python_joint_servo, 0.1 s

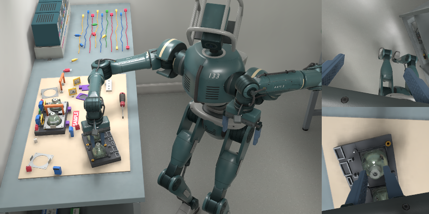R joints 83 45 -79 86 -96 96 -16, 524 -255 90, 0 -1 -100, 84 -55 0, 30. L joints -13 128 36 105 131 -96 33, 366 316 324, 0 0 -100, 0 -100 0, 110. Torso joints 369. Base. Camera 1446 779 1339, -63 -47 -61, -60 80 -1
right.servo_j([1.446, 0.777, -1.371, 1.499, -1.674, 1.678, -0.284])
right.gripper.move(0.030)
left.servo_j([-0.220, 2.232, 0.624, 1.827, 2.282, -1.683, 0.584])
left.gripper.move(0.110)
torso.move(0.369)
base.move(0.000, 0.000, 0.000)

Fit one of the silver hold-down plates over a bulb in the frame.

right.servo_j([1.486, 0.775, -1.352, 1.500, -1.649, 1.727, -0.280])
